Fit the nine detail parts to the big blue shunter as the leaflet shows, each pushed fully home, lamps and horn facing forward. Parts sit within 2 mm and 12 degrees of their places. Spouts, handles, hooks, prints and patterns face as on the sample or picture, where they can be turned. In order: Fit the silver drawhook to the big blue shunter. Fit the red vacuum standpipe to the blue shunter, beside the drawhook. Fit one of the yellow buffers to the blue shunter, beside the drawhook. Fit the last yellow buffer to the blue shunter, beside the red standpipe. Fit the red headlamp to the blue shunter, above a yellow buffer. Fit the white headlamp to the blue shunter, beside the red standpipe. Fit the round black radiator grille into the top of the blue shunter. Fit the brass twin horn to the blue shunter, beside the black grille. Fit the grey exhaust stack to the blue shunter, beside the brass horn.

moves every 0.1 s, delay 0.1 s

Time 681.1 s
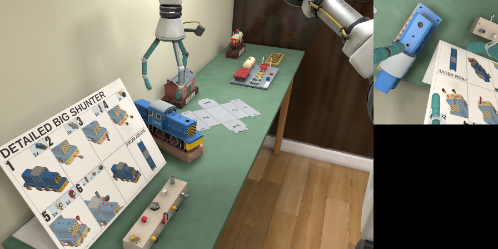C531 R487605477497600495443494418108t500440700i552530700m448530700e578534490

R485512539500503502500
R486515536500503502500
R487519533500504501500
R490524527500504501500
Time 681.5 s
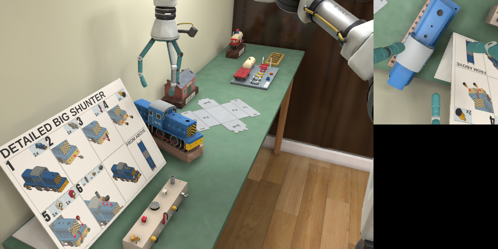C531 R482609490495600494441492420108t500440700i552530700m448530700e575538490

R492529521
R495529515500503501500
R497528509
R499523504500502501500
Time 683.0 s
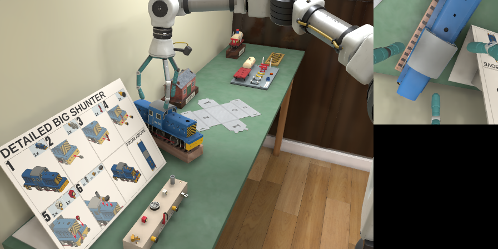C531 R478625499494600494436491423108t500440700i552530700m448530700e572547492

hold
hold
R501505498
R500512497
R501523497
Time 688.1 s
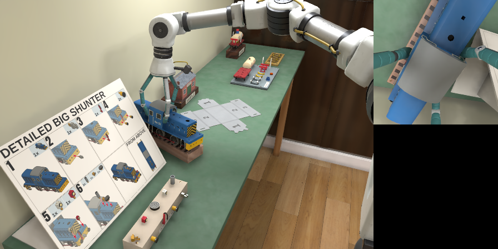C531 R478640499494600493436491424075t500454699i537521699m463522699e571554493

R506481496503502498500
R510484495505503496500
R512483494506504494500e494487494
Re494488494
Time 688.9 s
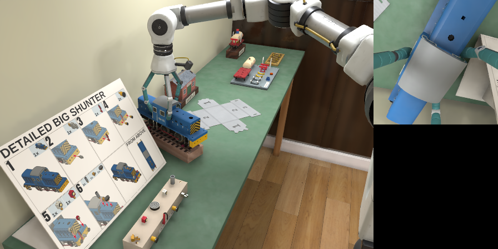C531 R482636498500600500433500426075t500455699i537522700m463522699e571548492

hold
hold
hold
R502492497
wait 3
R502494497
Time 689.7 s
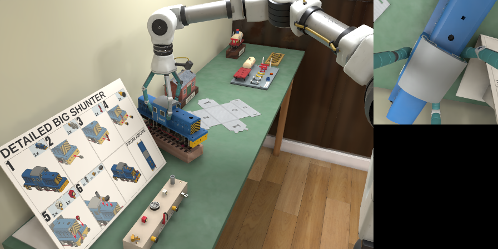C531 R482636498500600500432500426075t500455699i537522700m463522699e571548491

R502496497499500499500
R502499497
R501499497
R501499497
R501497497
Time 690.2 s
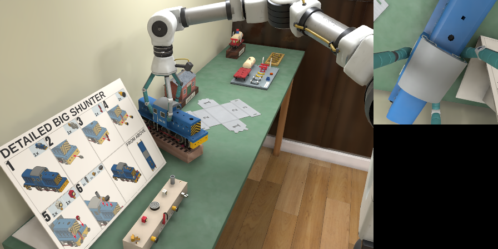C531 R482638498501600499432500426075t500455699i537522700m463522699e570549492

R501497497
R501497498
R501496498
hold
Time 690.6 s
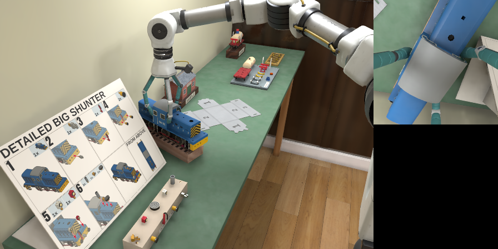C531 R482639498501600499432500426075t500455699i537522700m463522699e570550492

hold
R502499498500500500500t500521496i473484493m527484493
Rt500507500i491494499m509494499
Rt500499500i501500500m499500500
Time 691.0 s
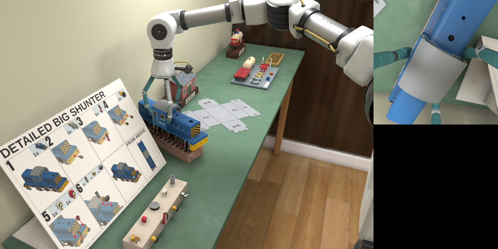C531 R482640498500600499432500426076t500454699i537522700m463522699e570550492

Rt500499500i501501500m499500500
Rt500499500i501501500m499501500
Rt500498500i502501500m499501500
Rt500495500i506503500m495503500
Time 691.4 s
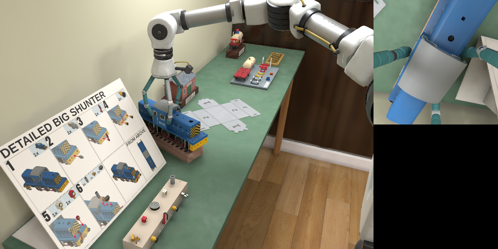C531 R482640498500600499432500426081t500452699i539524700m460523700e570550492

Rt500490500i512506499m489506499
Rt500493501i509504500
Rm495503500
Ri501500500m499500500
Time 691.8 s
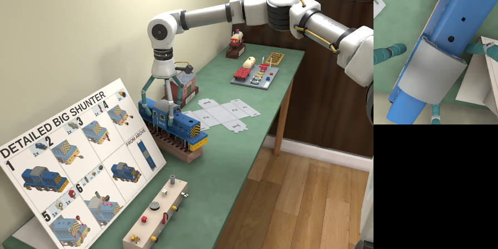C531 R482640498501600499432500426102t500443700i550529700m450529699e570550492

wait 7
R500497498
R500492498
R500486498
R501479498
R501474498
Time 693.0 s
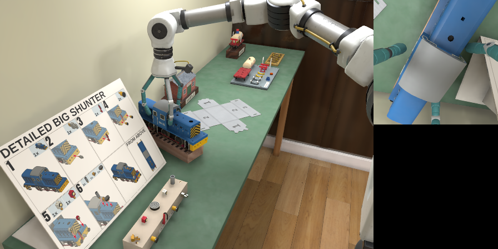C531 R482638498501600499432500426103t500443700i550529700m450529699e570550491

R501465499
R501458499
R501459499
R501465498
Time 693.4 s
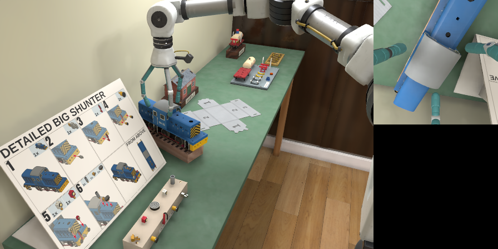C531 R482629498501600499432500426103t500443700i550529700m450529699e571546491

R501478498
R500488498
hold
hold
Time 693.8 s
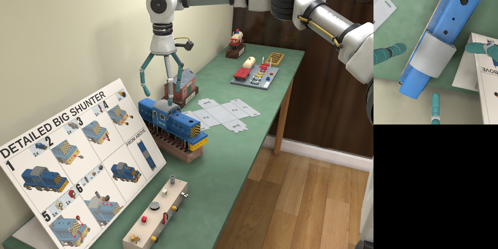C531 R482621498501600499432500426103t500443700i550529700m450529699e571543490

hold
hold
hold
R500499499
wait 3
Rt500513500i489494500m512493501
Rt500516500i486492500m513493501
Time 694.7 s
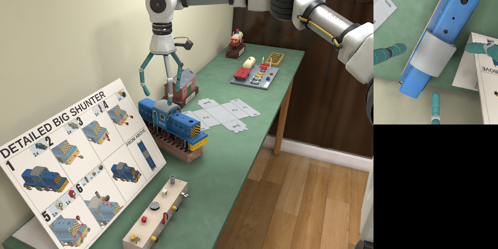C531 R482620498501600499433500426103t500443700i550529700m450529699e571543490

Rt500514500i487493500m512493500
Rt500512500i489494500m512493500
Rt500511500i490494500m511494500
Rt500511500i490494500m510494500
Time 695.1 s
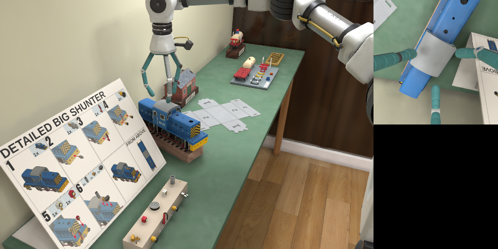C531 R482621498501600499432500426065t500462700i534520700m466520700e571543490

Rt500511500i490494500m510494500
Rt500511500i490494500m510494500
Rt500509500i491495500m509495500
Ri495497500
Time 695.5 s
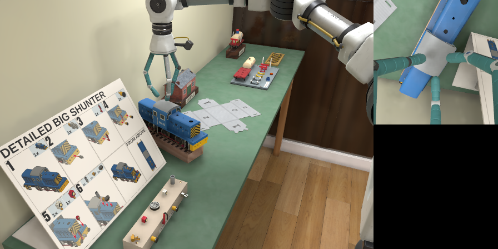C531 R482620498501600499432500426033t500478700i521512700m480512700e571543490

hold
hold
hold
R501497499e499501500
R501491499e499499500
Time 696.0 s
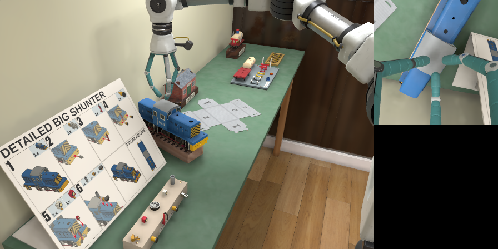C531 R482620498501600499432500426022t500483700i516509700m485509700e571543490

R501483499e500496500
R501474498e500492500
R501467498e500486499
R501463498e499482498
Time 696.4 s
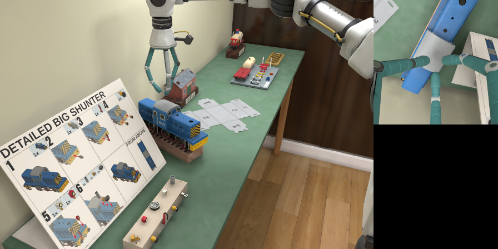C531 R482615498501600499433500426022t500483700i516509700m485509700e571541490

R501464498e498479497
R500467498e498479497
R500469498e498479497
R500470498e498479498
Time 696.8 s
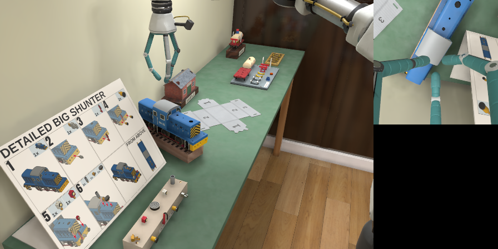C531 R482604498501600499432500426022t500483700i516509700m485509700e571534489

R500470498e498479498
R501469499e498478499
R501469499e498478499
R501469499e498478499
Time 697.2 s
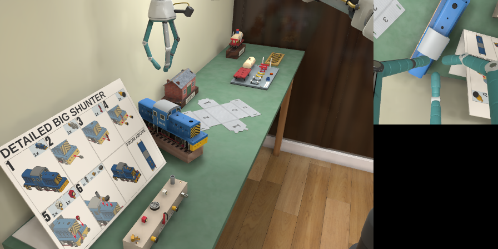C531 R482595498501600499433500426022t500483700i516509700m485509700e571527488

R500472498e498481500
R500477498e498484500
R500485498e498494501
Re499500501
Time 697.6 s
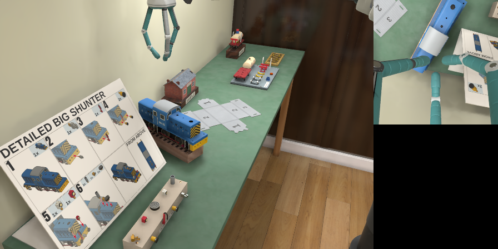C531 R482587498501600499433500426022t500483700i516509700m485509700e570520488

hold
hold
hold
hold
B495504500
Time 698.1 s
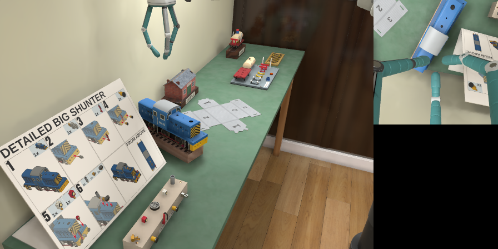C531 R482586498501600499432500426022t500483700i516509700m485509700e570519489

B484512500
B471523500
B463530500
B461532500
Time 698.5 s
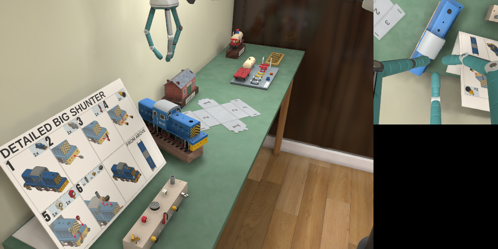C531 R485587494501600498432499426022t500483700i516509700m485509700e573519482

B465528500
B475519500
hold
hold
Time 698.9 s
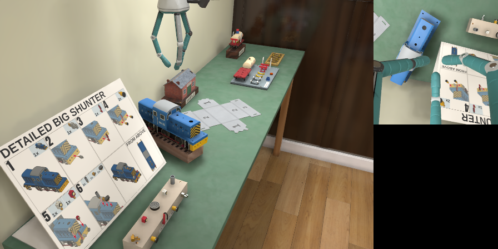C531 R492585472501600500433500426022t500483700i516509700m485509700e580519465

hold
hold
hold
hold
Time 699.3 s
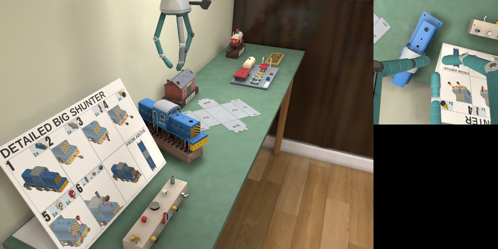C531 R493586477501600499432499426022t500483700i516509700m485509700e582519466

hold
hold
hold
hold
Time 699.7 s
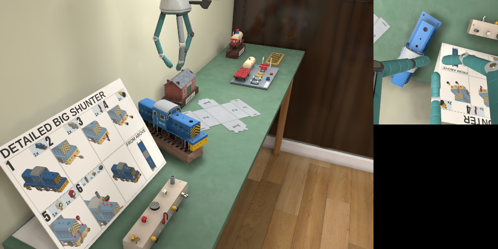C531 R492586475501600499433500426022t500483700i516509700m485509700e581519466

hold
hold
hold
hold
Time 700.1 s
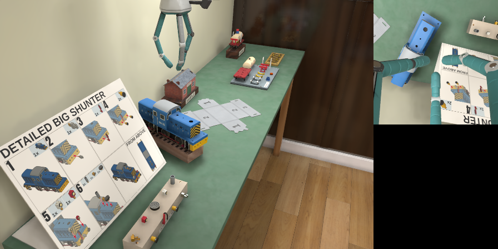C531 R493586475501600499432500426022t500483700i516509700m485509700e581519466

R501499498
R499502496500498501500
R497508492499495502500
R494516488497490504500
R491524482495485505500
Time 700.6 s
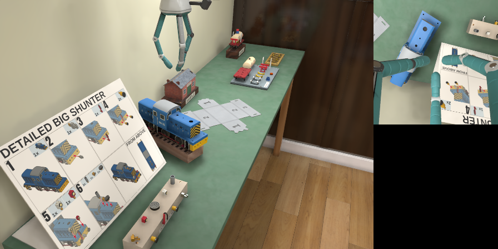C531 R492587474500600499434499425022t500483700i516509700m485509700e581520466

R488531477494481508500
R485536471493477510500
R484542464493474513500
R484545458492471516500
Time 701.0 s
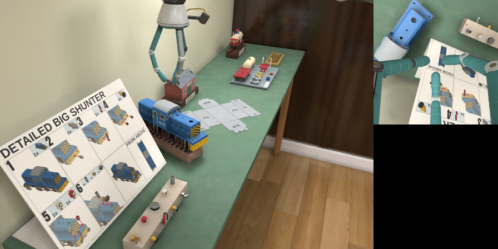C531 R488596468494600492449490414022t500483700i516509700m485509700e582526467

R484547451491468519500
R485547446491466522500
R487545442491466525500
R488541438492466529500e523546506
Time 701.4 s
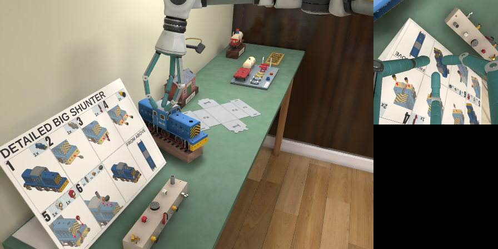C531 R482610453481596479483476404022t500483700i516509700m485509700e585537469

R491536436493467532500e527547505
R494529436494469535500e532547504
R498522438496472538500e535549502
R501515442499476540500e540548501
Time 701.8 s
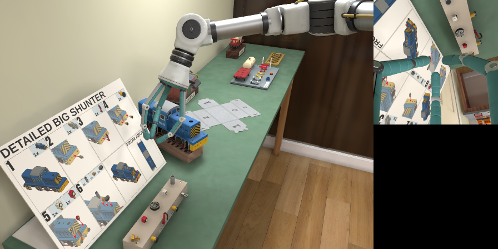C531 R477622432462584461528470409022t500483700i516509700m485509700e593551471

R505508448502480542500e543547499
R508500455505484542500e546543498
R511494464508489542500e549541496
R514489473511494540500e552537495
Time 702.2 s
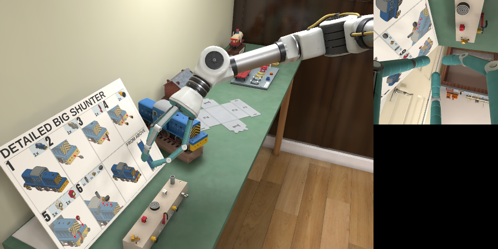C531 R477625415441563449559489420022t500483700i516509700m485509700e605565471

R518487482514499538500e552534493
R521485491517503535500e553530492
R524484499520507532500e553525491
R527484506523510528500e553522490
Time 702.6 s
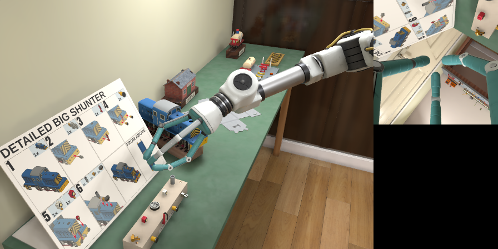C531 R480620408422540453559525424022t500483700i516509700m485509700e620575470

R530486512525512523500e552518489
R532487517526514518500e550515488
R534489519527515514500e547511488
R535490520527515510500e544508489
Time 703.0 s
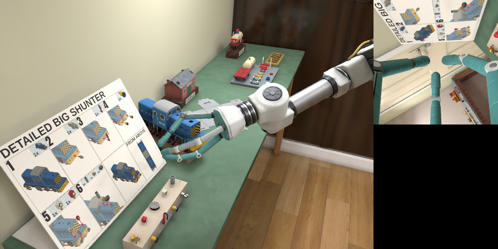C531 R488615413408527471539558429022t500483700i516509700m485509700e636579468

R536493521527514506500e541504490
R536494521526513502500e537500492
R535496521525512499500e533497493
R533497519523511497500e529495494
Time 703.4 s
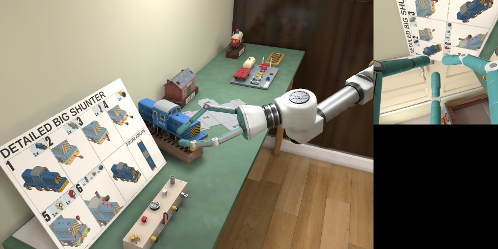C531 R499613422403524493524579444022t500483700i516509700m485509700e648580465

R531498516521510496500e525494495
R529499514518509495500e521493496
R525499511516507495500e518493498
R521499509513506495500e514493499
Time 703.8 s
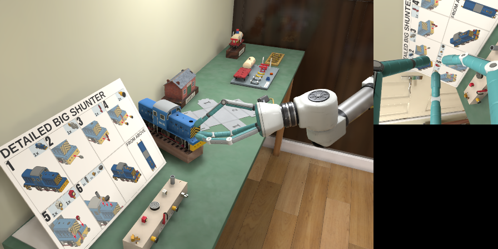C531 R510613429404527510522590462022t500483700i516509700m485509700e656579464

R517499507510504496500e512494499
R512499504507503497500
hold
hold
